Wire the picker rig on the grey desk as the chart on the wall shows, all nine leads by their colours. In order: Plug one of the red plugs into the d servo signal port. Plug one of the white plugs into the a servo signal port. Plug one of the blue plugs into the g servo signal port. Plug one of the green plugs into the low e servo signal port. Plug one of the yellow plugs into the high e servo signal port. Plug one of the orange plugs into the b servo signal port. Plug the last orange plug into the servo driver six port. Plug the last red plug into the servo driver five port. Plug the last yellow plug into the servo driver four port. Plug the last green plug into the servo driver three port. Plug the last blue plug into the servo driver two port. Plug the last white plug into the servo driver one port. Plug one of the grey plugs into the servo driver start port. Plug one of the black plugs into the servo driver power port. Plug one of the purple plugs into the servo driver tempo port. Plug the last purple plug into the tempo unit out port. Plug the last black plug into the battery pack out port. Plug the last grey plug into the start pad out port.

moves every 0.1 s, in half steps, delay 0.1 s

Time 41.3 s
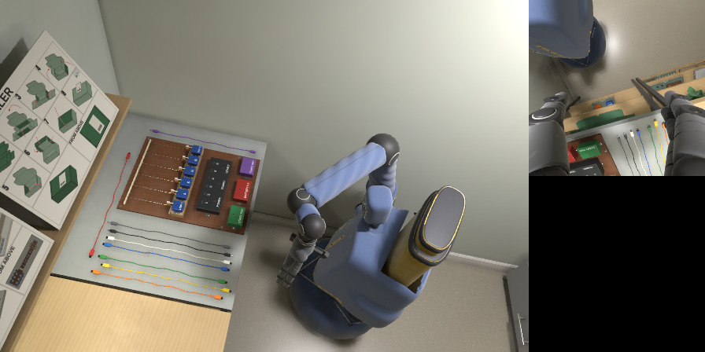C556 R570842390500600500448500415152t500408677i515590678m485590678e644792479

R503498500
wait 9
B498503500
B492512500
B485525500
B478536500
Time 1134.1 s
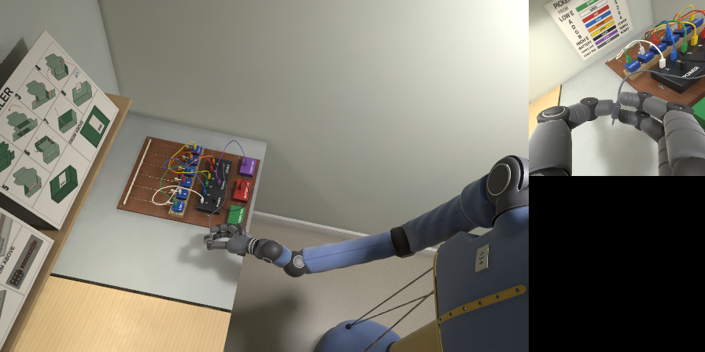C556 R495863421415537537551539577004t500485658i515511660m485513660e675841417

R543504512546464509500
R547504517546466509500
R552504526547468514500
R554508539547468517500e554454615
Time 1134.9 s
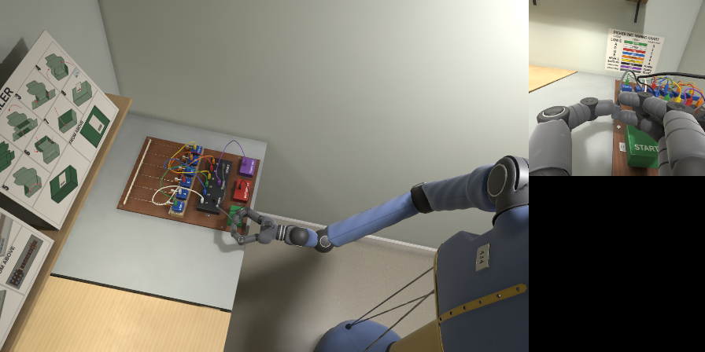C556 R514866437402504518518489598004t500485658i515511660m485513660e696829453

R511498570508510512500e501500499
R502498551503510508500e495506490
R501500531500508506500t500504498i500497499e494506489
R501496514500506503500t500503498m500497499e495504493
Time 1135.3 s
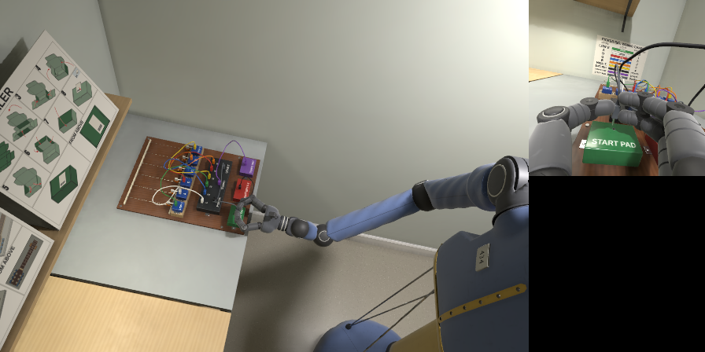C556 R516866451403495525525486596004t500485658i515511660m485513660e697829454

hold
hold
hold
hold
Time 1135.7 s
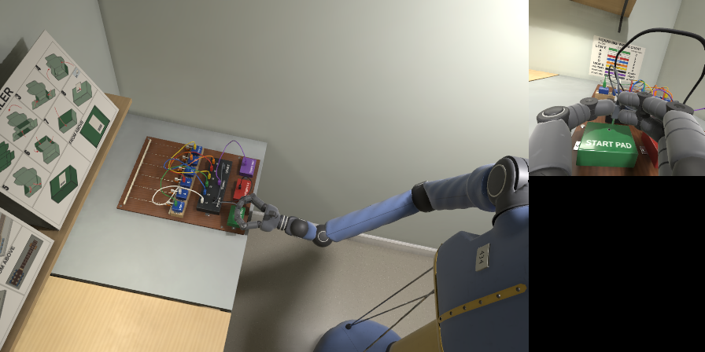C556 R516866452404495526526486595004t500485658i515511660m485513660e697829454

hold
R500496497
hold
hold
hold
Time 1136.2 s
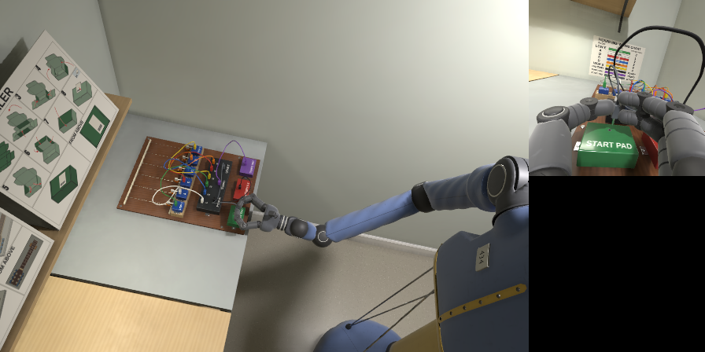C556 R516866452404495526527486595004t500485658i515511660m485513660e697829454

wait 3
R501498499
R500504497500496503500
R498510496500492503500
R498512496500494503500
R500512497500498503500
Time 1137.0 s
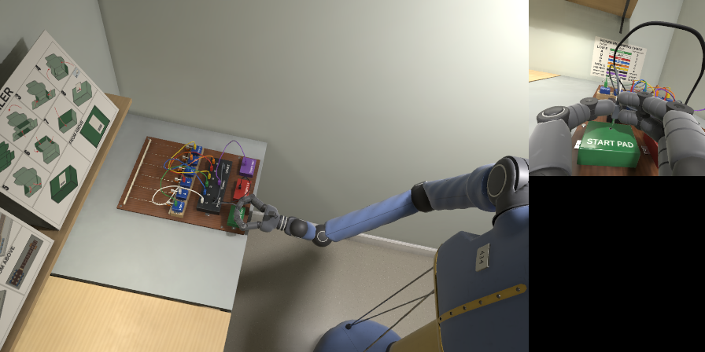C556 R516868452403493523524486596004t500485658i515511660m485513660e696829454

R500506497
R500500497
hold
hold
